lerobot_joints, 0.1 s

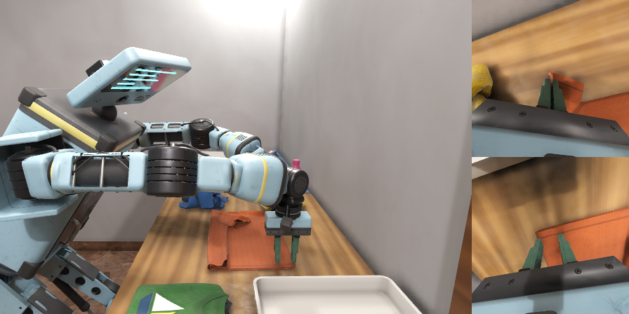R joints 132 22 -112 61 -74 77 -54, 660 -201 21, 0 0 -100, -100 1 0, 31. L joints 129 5 -111 56 83 -60 27, 729 53 23, 44 0 -90, -45 -87 -22, 2. Torso joints 305. Base. Camera 495 -943 455, 4 98 -22, 100 -4 2
{"right_j1.pos": 131.5, "right_j2.pos": 22.4, "right_j3.pos": -112.3, "right_j4.pos": 61.4, "right_j5.pos": -74.1, "right_j6.pos": 76.6, "right_j7.pos": -53.8, "right_grip.pos": 28, "left_j1.pos": 128.6, "left_j2.pos": 5.5, "left_j3.pos": -111.1, "left_j4.pos": 56.3, "left_j5.pos": 83.4, "left_j6.pos": -59.6, "left_j7.pos": 26.6, "left_grip.pos": 2, "t1.pos": 304.6, "forward.pos": 0.0, "left.pos": 0.0, "turn_left.pos": 0.0}

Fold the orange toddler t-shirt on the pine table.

{"right_j1.pos": 131.0, "right_j2.pos": 22.4, "right_j3.pos": -112.4, "right_j4.pos": 61.3, "right_j5.pos": -74.3, "right_j6.pos": 76.1, "right_j7.pos": -53.7, "right_grip.pos": 28, "left_j1.pos": 128.6, "left_j2.pos": 5.5, "left_j3.pos": -111.1, "left_j4.pos": 56.3, "left_j5.pos": 83.4, "left_j6.pos": -59.6, "left_j7.pos": 26.7, "left_grip.pos": 0, "t1.pos": 304.6, "forward.pos": 0.0, "left.pos": -0.1, "turn_left.pos": 0.0}
